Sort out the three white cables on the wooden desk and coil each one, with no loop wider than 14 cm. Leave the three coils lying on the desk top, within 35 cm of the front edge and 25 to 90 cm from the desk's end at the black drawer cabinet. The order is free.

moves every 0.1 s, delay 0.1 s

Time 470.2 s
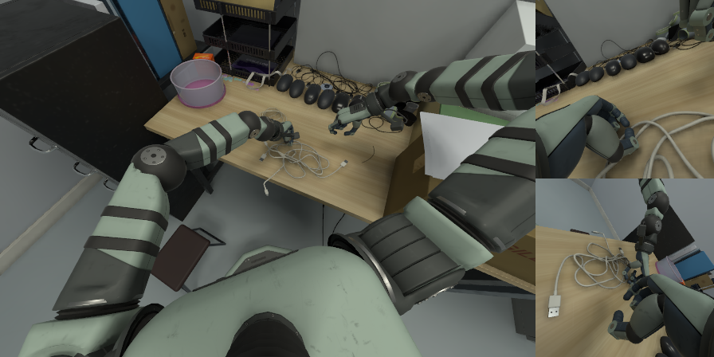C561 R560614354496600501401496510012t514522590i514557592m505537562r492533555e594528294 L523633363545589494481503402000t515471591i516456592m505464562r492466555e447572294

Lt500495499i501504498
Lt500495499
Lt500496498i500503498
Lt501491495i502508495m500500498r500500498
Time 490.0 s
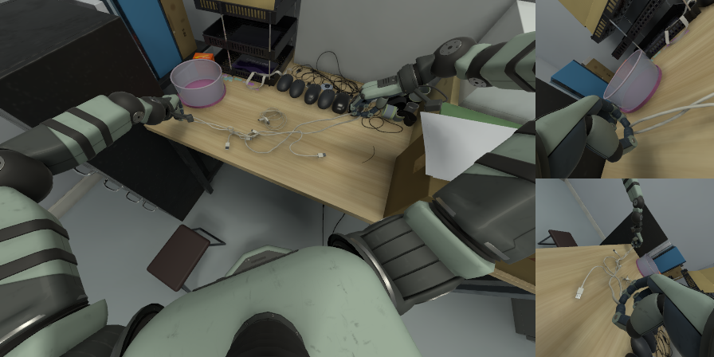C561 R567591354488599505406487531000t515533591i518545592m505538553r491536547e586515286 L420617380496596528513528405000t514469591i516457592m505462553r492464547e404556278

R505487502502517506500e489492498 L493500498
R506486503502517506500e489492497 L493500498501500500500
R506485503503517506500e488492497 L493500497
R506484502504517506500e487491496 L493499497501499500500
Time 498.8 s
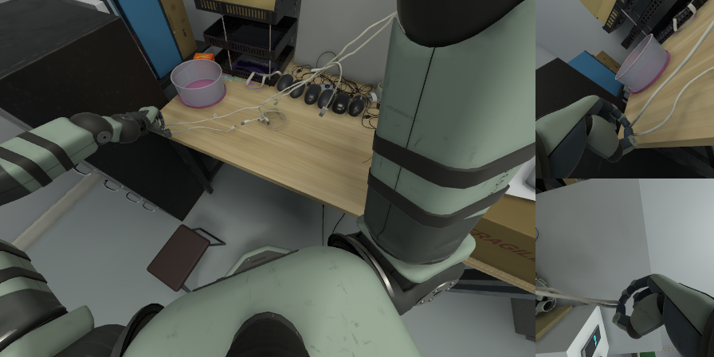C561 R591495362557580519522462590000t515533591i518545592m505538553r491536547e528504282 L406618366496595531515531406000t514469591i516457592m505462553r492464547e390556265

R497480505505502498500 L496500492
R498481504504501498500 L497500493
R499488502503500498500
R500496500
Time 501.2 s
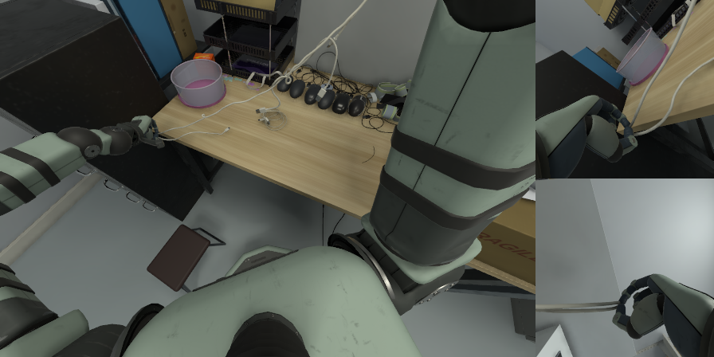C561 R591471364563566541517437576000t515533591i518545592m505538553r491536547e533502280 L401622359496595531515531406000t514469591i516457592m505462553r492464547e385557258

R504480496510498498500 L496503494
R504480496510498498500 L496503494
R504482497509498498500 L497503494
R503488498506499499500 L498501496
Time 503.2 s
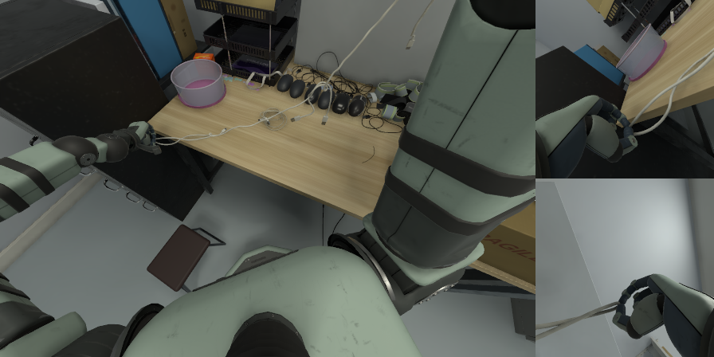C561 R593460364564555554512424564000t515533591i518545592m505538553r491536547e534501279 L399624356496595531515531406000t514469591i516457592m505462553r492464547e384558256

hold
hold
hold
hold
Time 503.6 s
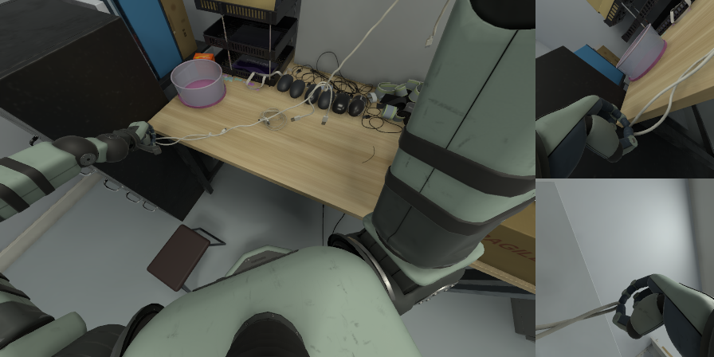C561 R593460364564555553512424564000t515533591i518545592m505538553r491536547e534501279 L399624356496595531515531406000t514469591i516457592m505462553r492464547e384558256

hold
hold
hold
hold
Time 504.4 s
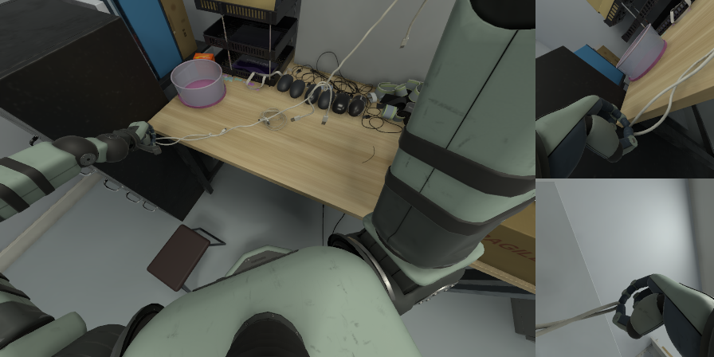C561 R593460364564555554512424564000t515533591i518545592m505538553r491536547e534501279 L399624356496595531515531406000t514469591i516457592m505462553r492464547e384558256

hold
hold
hold
hold
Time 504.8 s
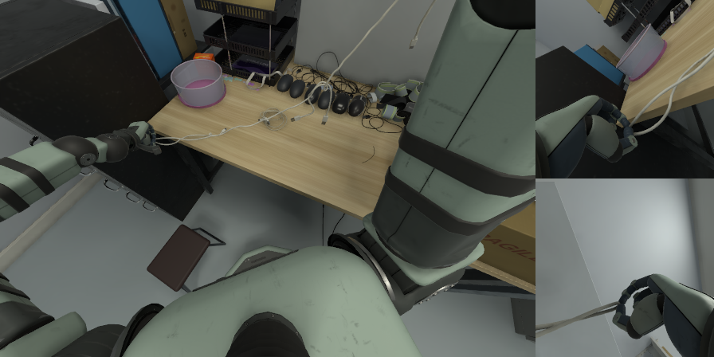C561 R593460364564555553512424564000t515533591i518545592m505538553r491536547e534501279 L399624356496595531515531406000t514469591i516457592m505462553r492464547e384558256

hold
hold
hold
hold
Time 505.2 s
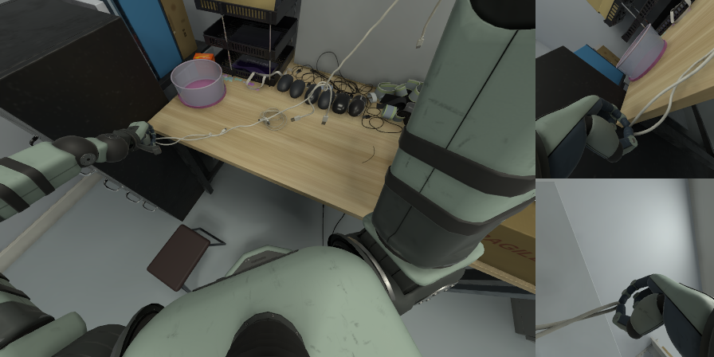C561 R593460364564555553512424564000t515533591i518545592m505538553r491536547e534501279 L399624356496595531515531406000t514469591i516457592m505462553r492464547e384558256

hold
hold
hold
hold
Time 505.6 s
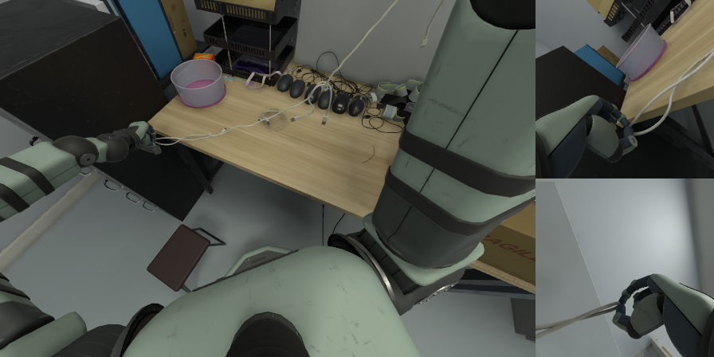C561 R593460364564555553512424564000t515533591i518545592m505538553r491536547e534501279 L399624356496595531515531406000t514469591i516457592m505462553r492464547e384558256

hold
hold
hold
hold
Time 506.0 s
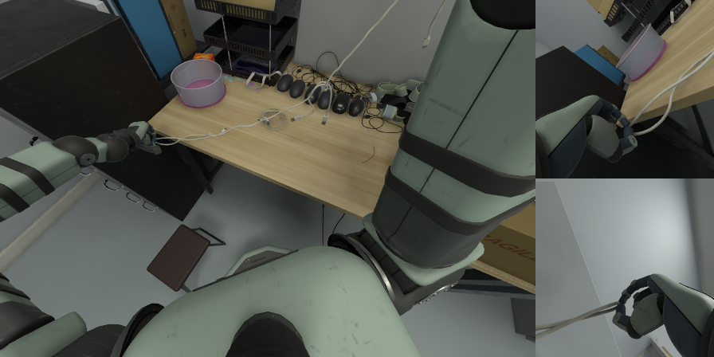C561 R593460364564555553512424564000t515533591i518545592m505538553r491536547e534501279 L399624356496595531515531406000t514469591i516457592m505462553r492464547e384558256

hold
hold
hold
hold
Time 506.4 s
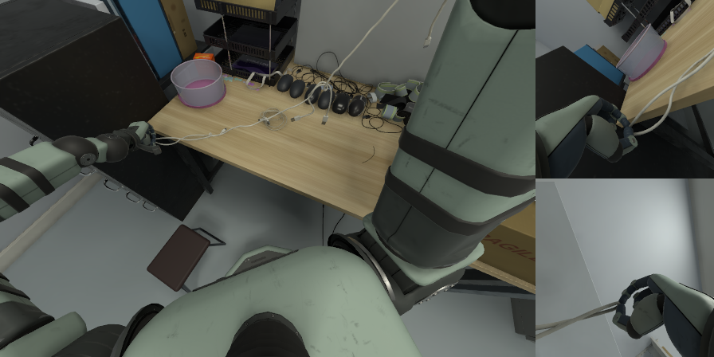C561 R593460364564555553512424564000t515533591i518545592m505538553r491536547e534501279 L399624356496595531515531406000t514469591i516457592m505462553r492464547e384558256

hold
hold
hold
R496498500500502500500 L503495503
R490497500499505501500 L505490506
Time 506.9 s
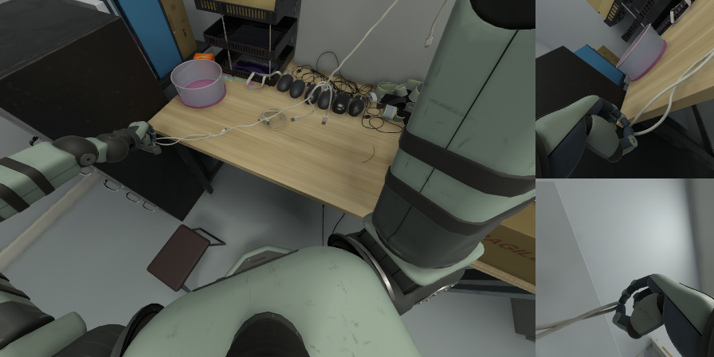C561 R592460364565555553513424564000t515533591i518545592m505538553r491536547e534502280 L400623357496595530515531406000t514469591i516457592m505462553r492464547e384558257

R485497501499506501500 L506486509
R484497501499506501500 L507485509
R482497499499506501500 L508484509
R481497498499506501500 L509483510
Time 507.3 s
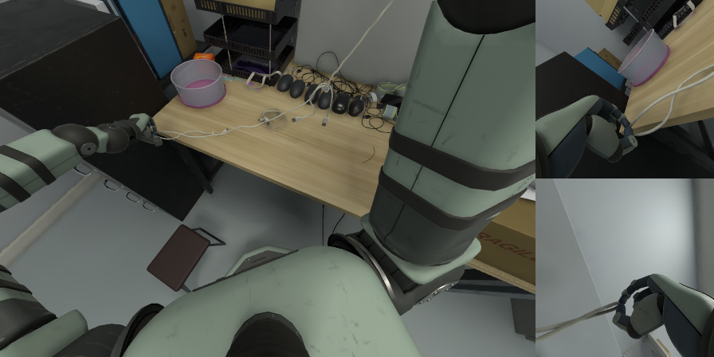C561 R585459364568557546520425564000t515533591i518545592m505538553r491536547e531503281 L402617361496595531515531406000t514469591i516457592m505462553r492464547e387555260

R478497498500505501500 L509481511500501501500
R475496498501505501500 L509478512e509494510
R472496497501505501500 L511476512500502500500
R469497496501505501500 L512476513500502500500
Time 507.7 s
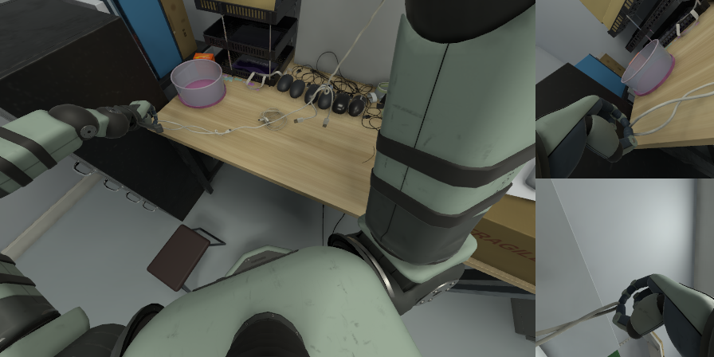C561 R574457363571558541526425561000t515533591i518545592m505538553r491536547e528504283 L406609366496595531513531406000t514469591i516457592m505462553r492464547e390552263

R468497495502505502500e497504507 L512474513500502500500
R468497494502504502500 L512474513500502500500
R469498493500503501500 L511475511500502500500
R468499493499501501500 L510477510501502500500
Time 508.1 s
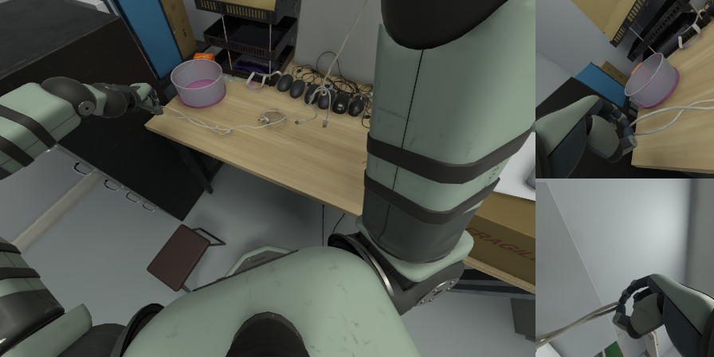C561 R560456361572559538531425558000t515533591i518545592m505538553r491536547e526505284 L411598372497595530510531405000t514469591i516457592m505462553r492464547e396547268

R468500492498498502500 L509479509
R467501492498496502500 L509479508500501500500
R468501491498495502500 L508479507500501500500
R469502491497495502500 L507481506500502500500
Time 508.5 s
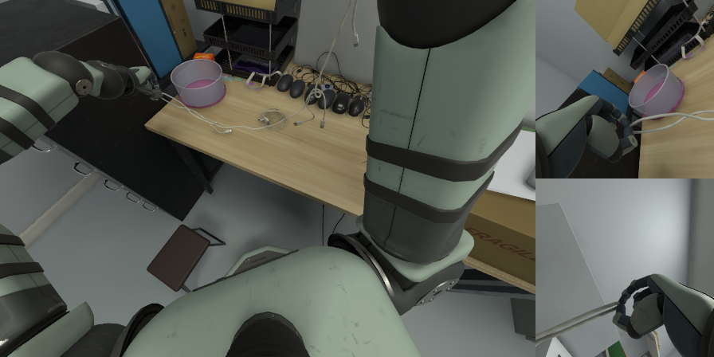C561 R545457359568561540530427562000t515533591i518545592m505538553r491536547e526506285 L414590376497595531509531405000t514469591i516457592m505462553r492464547e401543270

R472502491497495502500 L507485506
R476503492497495502500 L506487505500501500500
R480504492497496502500 L506491504
R483505491497497502500e486504497 L504493503
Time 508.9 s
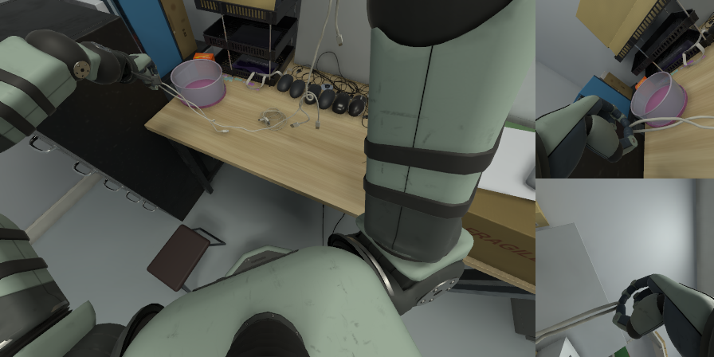C561 R534458356563565542527431567000t515533591i518545592m505538553r491536547e525507286 L417585379498595531507531405000t514469591i516457592m505462553r492464547e404541272

R485507492497498501500e485503495 L504494503
R486507493497498501500t501509495i500492495e494502500 L503495502
R489508495496497502500t501508495e501499499 L503496501
R493510496496497502500e501497494 L503497501
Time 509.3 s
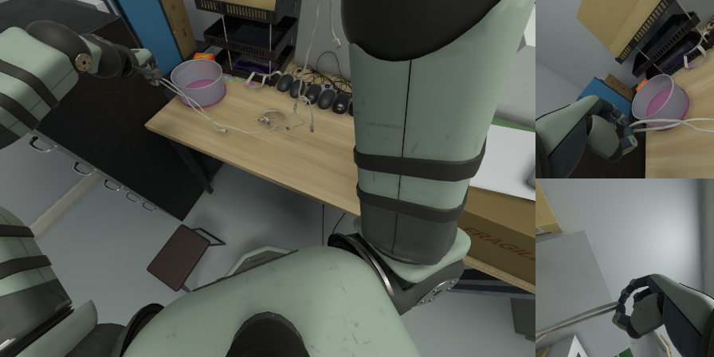C561 R527461354560569541526435572000t516533591i521544592m505538553r491536547e522507285 L418583380498595531507531405000t514469591i516457592m505462553r492464547e406540274

R497507496t499509495e500498494 L503498500
Rt500511494i496493495
R501501498500500501500t499509495
R501501499t499508495i495494496
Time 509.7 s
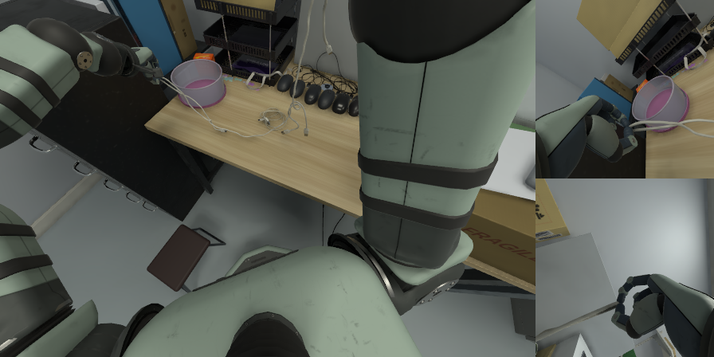C561 R526463353559570540526437573000t516533591i521544592m505538553r491536547e522506283 L418582381498595531507531405000t514469591i516457592m505462553r492464547e407540274

Ri496494496
hold
hold
hold
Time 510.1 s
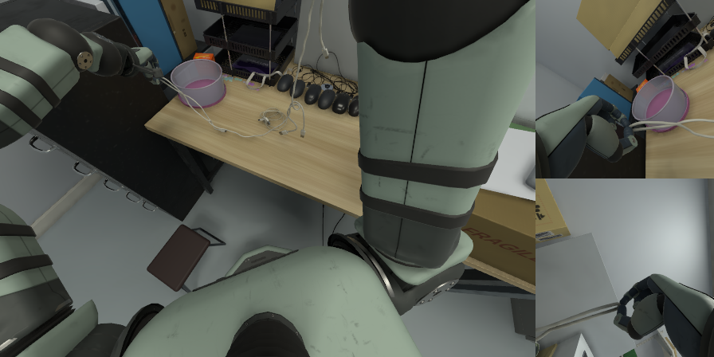C561 R526463353559570540526437573000t513533591i516544592m505538553r491536547e522507283 L418583381498595531507531405000t514469591i516457592m505462553r492464547e407540274

R502500498
R503499497 L502499499
hold
R502500498
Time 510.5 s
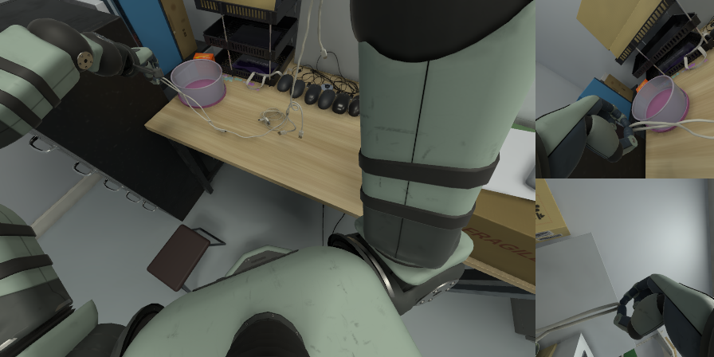C561 R526462353559570540526437573000t513533591i516544592m505538553r491536547e522506283 L418583381498595531507531405000t514469591i516457592m505462553r492464547e407540274

hold
hold
hold
hold
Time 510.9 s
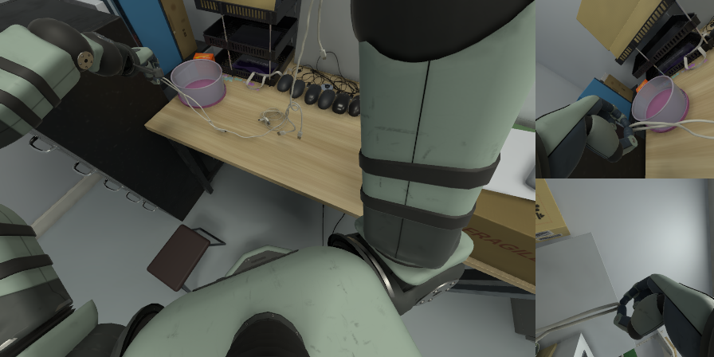C561 R526462353559570540526437573000t513533591i516544592m505538553r491536547e522506283 L418583381498595531507531405000t514469591i516457592m505462553r492464547e407540274

hold
hold
hold
hold
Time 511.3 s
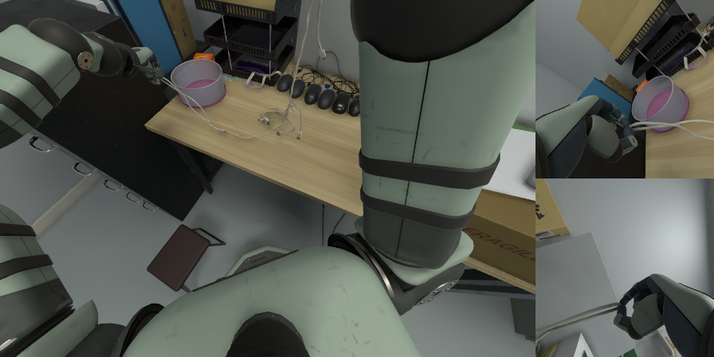C561 R526462353559570540526437573000t513533591i516544592m505538553r491536547e522506283 L418583381498595531507531405000t514469591i516457592m505462553r492464547e407540274

hold
hold
hold
hold
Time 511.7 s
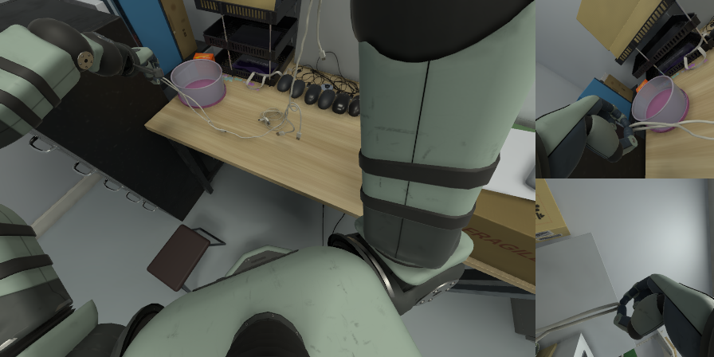C561 R526462353559570540526437573000t513533591i516544592m505538553r491536547e522506283 L418583381498595531507531405000t514469591i516457592m505462553r492464547e407540274

hold
hold
R501503499e500499499 L499517498498500500500
R501507498499499501500e502498498 L498535498496500500500
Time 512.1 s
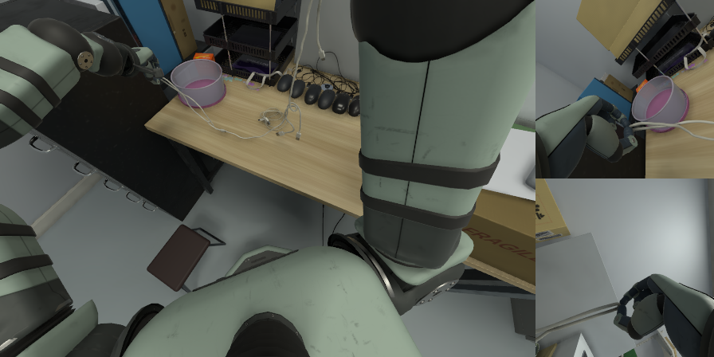C561 R526463353559570540526437573000t513533591i516544592m505538553r491536547e522506282 L418585381498595530507530405000t514469591i516457592m505462553r492464547e406541274

R500508498498499502500e503499500 L497544499495500500500
R501508498498500502500e503500501 L497544499495500500500
R501508498498500502500e501499500 L497543499495500499500
R501508498498499502500e500499499 L497542498495500499500
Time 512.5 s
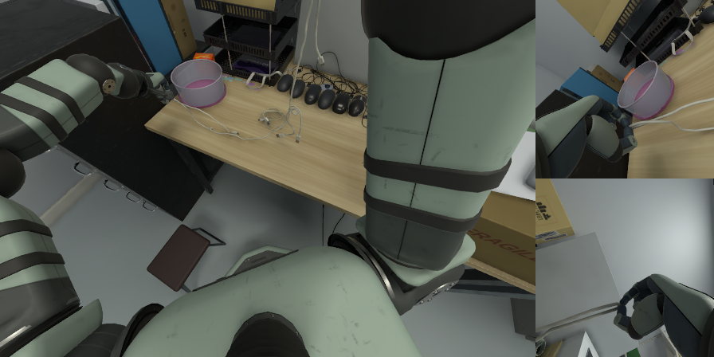C561 R526466353557572539527439575000t513533591i516544592m505538553r491536547e523506282 L417602380498597523507523403000t514469591i516457592m505462553r492464547e406547277

R501508498498499502500e501500500 L497539498496501500500
R501508498e502500502 L497538498496501500500
R501508499499500502500e503500504 L497534499495501500500
R501507499498500502500e503500504 L498531499495502500500
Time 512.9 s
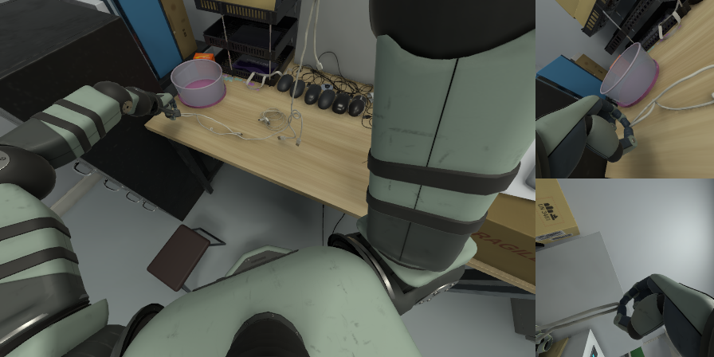C561 R526470353555575537528441576000t513533591i516544592m505538553r491536547e524505281 L415621380499599515506515401000t514469591i516457592m505462553r492464547e407557281

R501508499498499502500e502501503 L498528498495502500500
R501507498498499502500 L499526498495502500500
R501504497 L500516499
R501501498 L500505499
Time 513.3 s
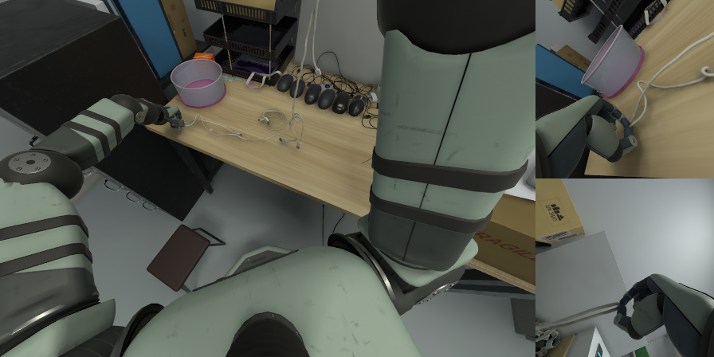C561 R526472353553577536528444578000t513533591i516544592m505538553r491536547e525505281 L414631379500600509503509400000t514469591i516457592m505462553r492464547e410563284

R501500498
hold
hold
hold
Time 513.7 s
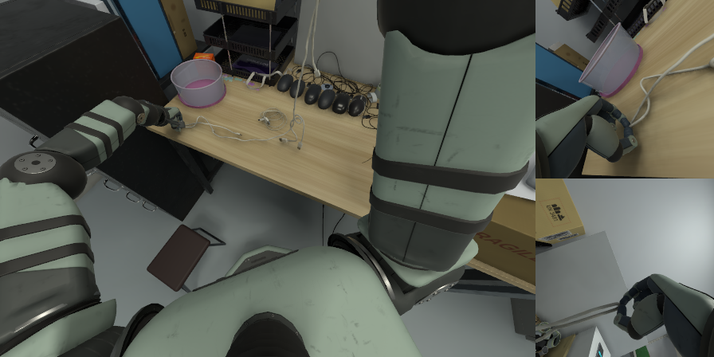C561 R525473353553577536528444578000t513533591i516544592m505538553r491536547e525505281 L414632379500600509503509400000t514469591i516457592m505462553r492464547e410563284

hold
R501500499
hold
hold
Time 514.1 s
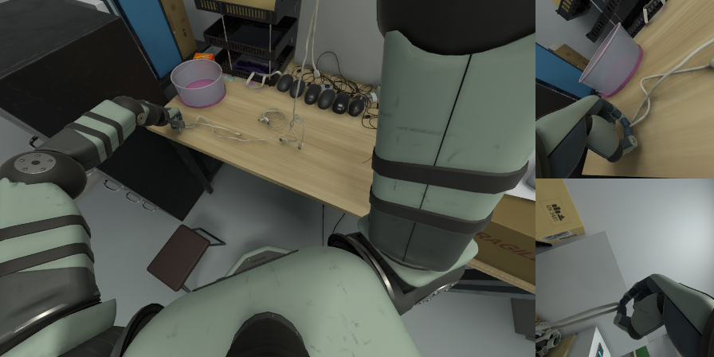C561 R525473353553577536528444578000t513533591i516544592m505538553r491536547e525505281 L414632379500600509503509400000t514469591i516457592m505462553r492464547e410563284

R501500499
hold
hold
hold
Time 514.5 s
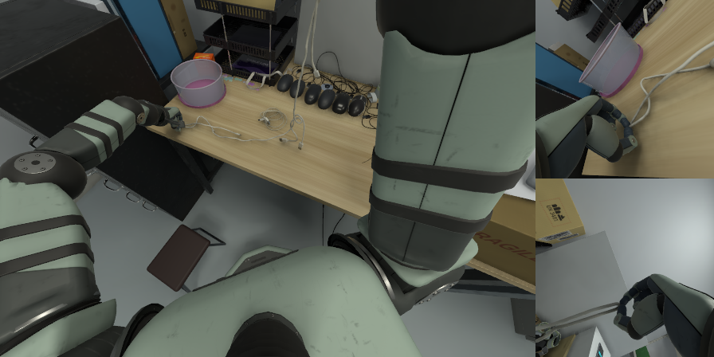C561 R525473353553577536528444578000t513533591i516544592m505538553r491536547e525505281 L414632379500600509503509400000t514469591i516457592m505462553r492464547e410563284

hold
hold
Lt502486493i503513491
Lt500498500i500500499m500501503r500501503
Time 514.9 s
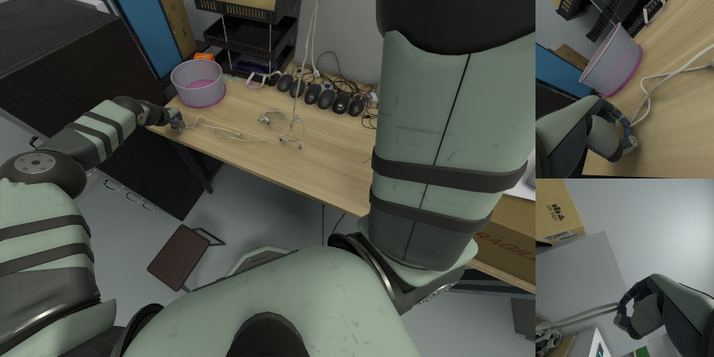C561 R525473353553577536528444578000t513533591i516544592m505538553r491536547e525505281 L414632379500600509503509400000t514469591i516457592m505462553r492464547e410563284

Lt499516505i497480504m500502506r500501505
Lt499523504i497470503m500501507r500502508
Lt499523503i497471503
Li499484500m500499505
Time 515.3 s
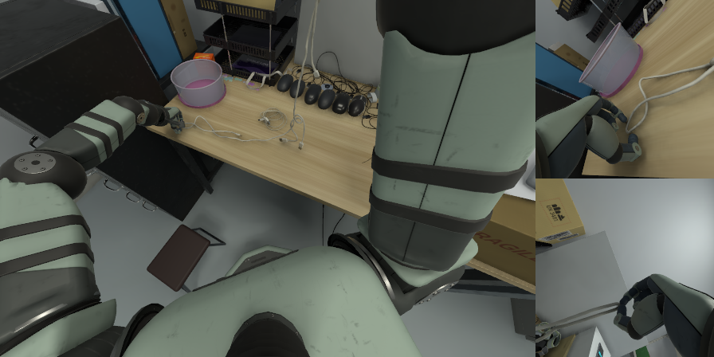C561 R525473353553577536528444578000t513533591i516544592m505538553r491536547e525505281 L414632379500600509503509400022t513484595i513436596m505464559r492466553e410563284

Lt499507499
hold
hold
hold
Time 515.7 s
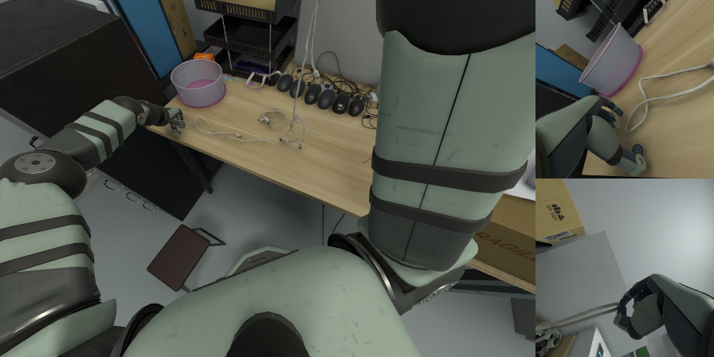C561 R525473353553577536528444578000t513533591i516544592m505538553r491536547e525505281 L414632379500600509503509400037t512494594i513427595m505463562r492466555e410563284

L501496498
L502491498
L502486498
L503484498
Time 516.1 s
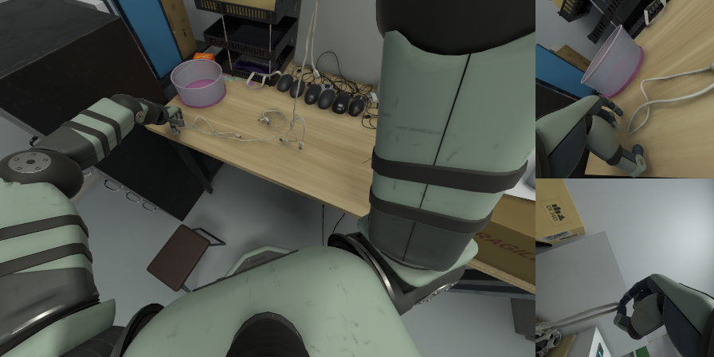C561 R525473353553577536528444578000t513533591i516544592m505538553r491536547e525505281 L415629379500600509503509400037t512495594i513426595m505463562r492466555e410561283

L503486498
L502492498
hold
hold
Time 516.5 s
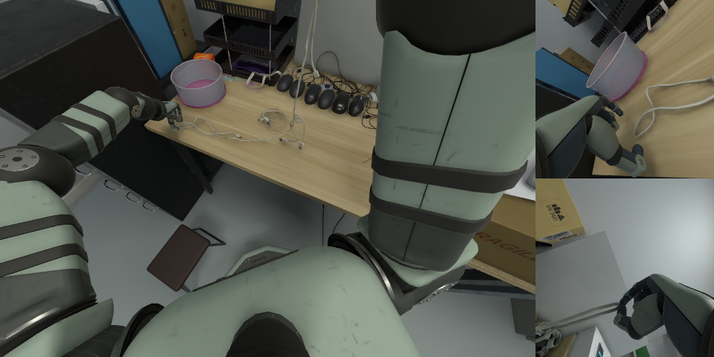C561 R525473353553577536528444578000t513533591i516544592m505538553r491536547e525505281 L415625379500600509503509400037t512495594i513426595m505463562r492466555e409559283

hold
hold
hold
L514489494500502500500t500499499i500501499
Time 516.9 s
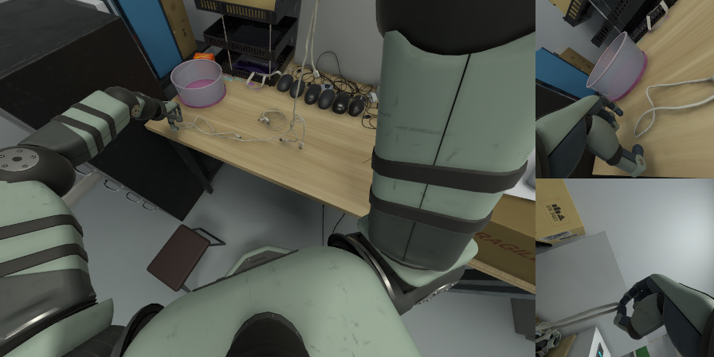C561 R525473353553577536528444578000t513533591i516544592m505538553r491536547e525505281 L415625379500600509503509400037t512495594i513426595m505463562r492466555e410559283

L528480489500504500500t500495496i500505496
L537479486500506500500t501492496i501508496e498486496
L541486486499507500500t501492497i500505497e501491498
L545491486499507500500t500496499i500504499e505493501
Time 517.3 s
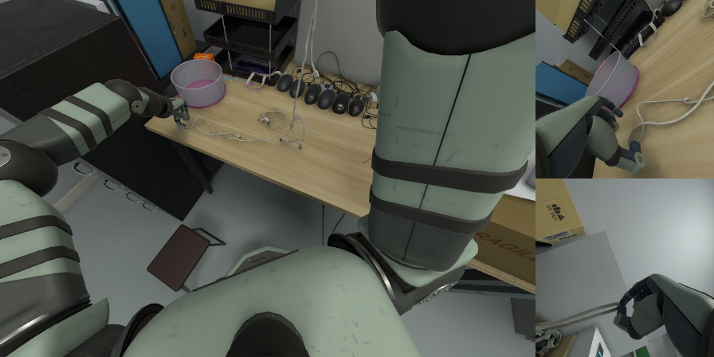C561 R525473353553577536528444578000t513533591i516544592m505538553r491536547e525505281 L429618374500600509495509400027t513488591i513433591m505463562r492466555e408553281

L547495486499507500500t500497500
L548498486499507500500t500497499i500504499m500500499
L548498486499507500500t500501500i500501500m500501500
L548499487499506500500t501500500i500501500
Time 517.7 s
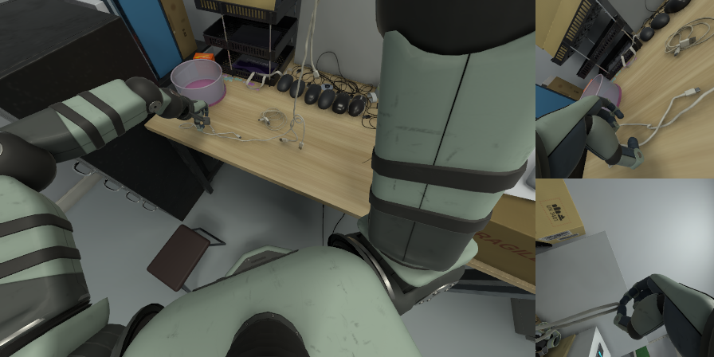C561 R525473353553577536528444578000t513533591i516544592m505538553r491536547e525505281 L449617368501600507485507401023t513485590i513436591m505463562r492466555e412550282

L546501488499505500500t501496499i501506499m500500499r500500499
L544503488499504500500t500501500i500501500m500499500r500500501
L542504489499503500500t500499500i500501500r500500501e520503510
L541505490499502500500i500498501m500500501r500500501e521505510
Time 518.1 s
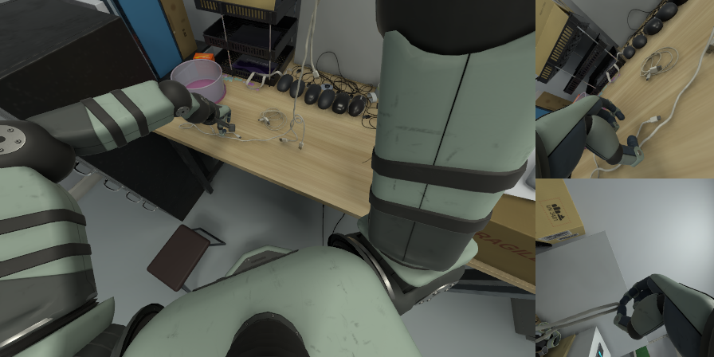C561 R525473353553577536528444578000t513533591i516544592m505538553r491536547e525505281 L468618363501600506479506402022t514485590i514438591m505463562r492466556e420549286

L541507490499502500500
L541507489499502500500
L538506490499502500500
L524503493
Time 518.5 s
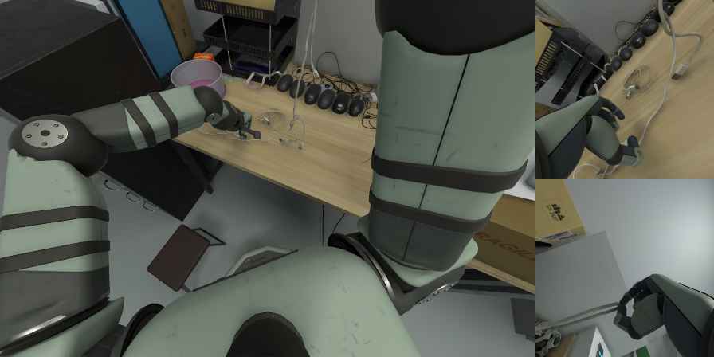C561 R525473353553577536528444578000t513533591i516544592m505538553r491536547e524505281 L485621359501600504476504403021t514484590i514438591m505463563r492466556e430550289

hold
L500499499500500500500
hold
hold
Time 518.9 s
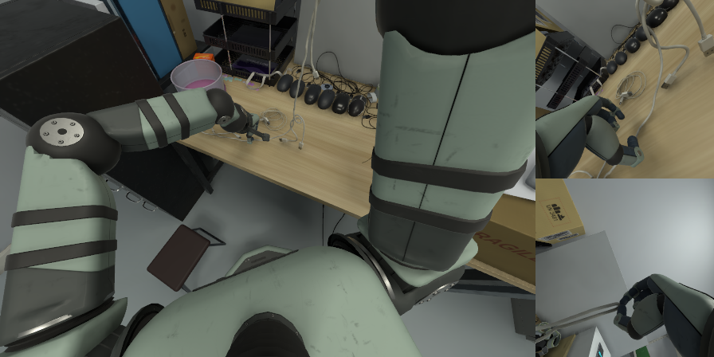C561 R525473353553577536528444578000t513533591i516544592m505538553r491536547e525505281 L487621359501600504476504403021t514484590i514438591m505463563r492466556e432550290

hold
L502508502499498500500t500499500i500502500
L503516504499496500500t500495500i500505500
L504520504499495501500t500496500i500504499m500500499r500500499
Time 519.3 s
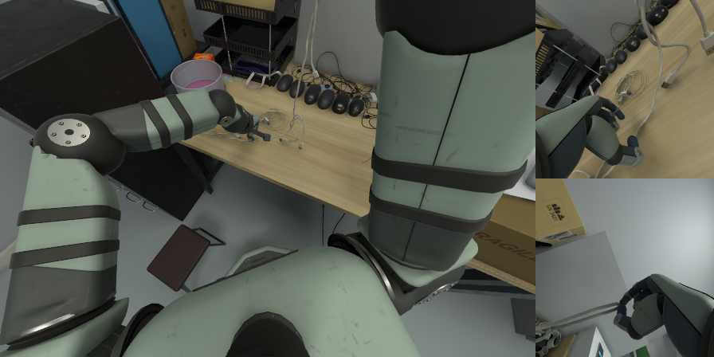C561 R525473353553577536528444578000t513533591i516544592m505538553r491536547e525505281 L488624359501600503478503403020t514483590i514438591m505463563r492466556e433551290

L503518504499496501500t500499500i500501500m500500499
L502516502t500498500i500501500m499500500
L501513500t501497499i501505499m500500499r500500499
L500507499t500501500i500501500m500500501r500500501
